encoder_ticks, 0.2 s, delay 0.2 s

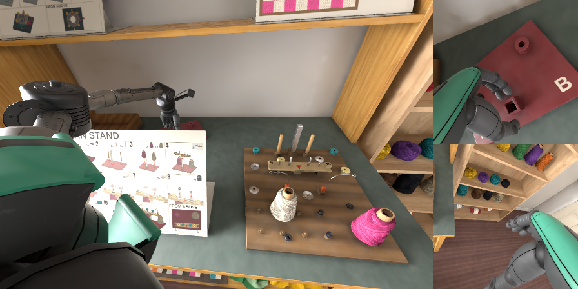R joints 44 90 13 118 97 -102 29, 352 -371 436, 0 0 -100, 100 0 0, 96, tips 15 -12 123, 21 106 124, 4 106 125, -13 107 122, -28 104 102. L joints 102 77 -117 64 85 -59 53, 459 635 54, -14 -27 -95, -46 -84 30, 42, tips 15 -18 125, 24 -75 125, 6 -75 125, -9 -40 66, -21 -39 60. Torso joints 271. Base. Head 41 36. Camera 108 58 515, 55 53 -64, 65 -75 -6
2548,3074,2190,3387,3151,886,2375,96,15,-12,123,21,106,124,4,106,125,-13,107,122,-28,104,102,3210,2925,714,2781,3011,1374,2655,42,15,-18,125,24,-75,125,6,-75,125,-9,-40,66,-21,-39,60,271,0,0,2048,2515,2456

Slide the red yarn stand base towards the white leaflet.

2548,3073,2191,3387,3150,884,2375,96,15,-12,123,21,106,124,4,106,125,-13,107,122,-28,104,102,3183,2914,711,2769,3021,1401,2660,42,15,-18,125,24,-75,125,6,-75,126,-9,-40,66,-21,-39,60,271,0,0,2048,2514,2456
